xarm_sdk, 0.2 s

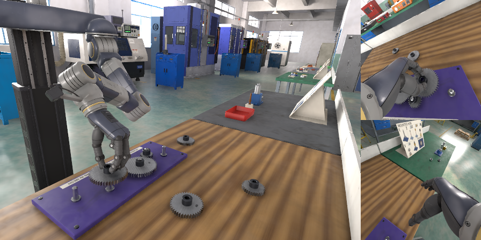R 517 -302 301, 27 20 -94, 34 -93 -10, 96, tips 15 -12 123, 21 106 124, 4 106 125, -13 107 122, -28 104 102. L 533 -45 85, 10 -19 -98, -90 -44 0, 17, tips 15 -31 124, 23 -63 125, 6 -63 125, -10 -43 56, -22 -42 51. Base. Camera 973 -281 379, -62 71 -33, 74 67 5
right.set_servo_cartesian([517.1, -302.0, 300.5, -173.9, -18.7, 18.1])
right.set_gripper_position(850)
right.move_thumb(14.9, -12.0, 123.1)
right.move_index(21.1, 105.6, 124.2)
right.move_middle(3.9, 106.3, 125.3)
right.move_ring(-12.6, 106.7, 121.6)
right.move_little(-28.2, 104.4, 102.2)
left.set_servo_cartesian([532.7, -45.1, 85.5, -179.8, -12.1, -64.2])
left.set_gripper_position(148)
left.move_thumb(14.7, -31.0, 123.5)
left.move_index(23.2, -62.8, 124.9)
left.move_middle(6.0, -62.7, 125.0)
left.move_ring(-10.5, -43.4, 55.6)
left.move_little(-22.1, -42.1, 51.0)
base.move(0.0, 0.0, 0.0)

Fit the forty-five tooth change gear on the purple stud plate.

right.set_servo_cartesian([516.8, -301.9, 300.7, -173.9, -18.8, 18.1])
left.set_servo_cartesian([532.6, -45.4, 85.8, -179.2, -11.5, -62.8])
left.set_gripper_position(20)
left.move_thumb(16.6, -53.0, 115.1)
left.move_index(21.6, -52.7, 121.9)
left.move_middle(5.8, -51.6, 120.0)
left.move_ring(-10.7, -43.7, 55.4)
left.move_little(-21.6, -42.1, 51.0)
base.move(-0.2, -0.2, 0.0)
